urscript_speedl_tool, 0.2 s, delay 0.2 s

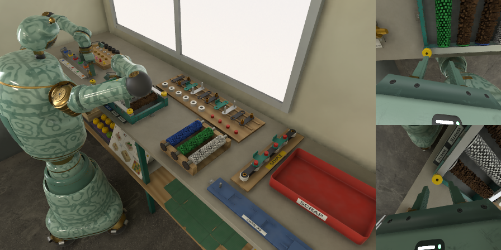R -307 757 1053, -1 100 0, -5 0 100, 48. L -554 732 1316, 0 100 -1, 45 -1 -89, 48. Base. Camera 888, -1 66 75, 100 2 0

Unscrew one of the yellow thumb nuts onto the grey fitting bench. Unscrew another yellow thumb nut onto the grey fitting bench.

speedl(in_tool([0.000, 0.000, 0.000, 0.00, 0.00, 0.00]), a=5) # right
rq_move(145) # right
speedl(in_tool([-0.009, -0.031, 0.018, -0.01, -0.02, 0.03]), a=5) # left
rq_move(145) # left
set_base([0.000, 0.000, 0.00])
